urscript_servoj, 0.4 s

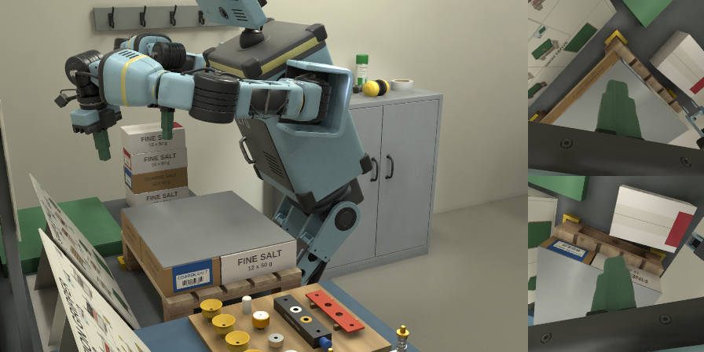R joints 125 12 -83 113 97 -90 158, 365 37 1065, 11 10 -99, -81 -56 -15, 0. L joints 123 29 -88 78 105 -99 -5, 552 162 1067, -11 -8 -99, -82 -56 13, 0. Torso joints 436. Base. Camera 772 1541 1453, -40 -86 -31, -91 42 -1
servoj([2.1795, 0.2023, -1.4474, 1.9708, 1.6864, -1.5687, 2.7503]) # right
rq_move(255) # right
servoj([2.1463, 0.5093, -1.5307, 1.3622, 1.8260, -1.7330, -0.0797]) # left
rq_move(255) # left
set_torso([0.436])
set_base([0.000, 0.000, 0.0000])

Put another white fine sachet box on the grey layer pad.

servoj([2.1797, 0.2020, -1.4470, 1.9731, 1.6864, -1.5685, 2.7527]) # right
servoj([2.1468, 0.5113, -1.5308, 1.3660, 1.8255, -1.7327, -0.0777]) # left
rq_move(254) # left
set_base([-0.031, -0.042, -0.2156])
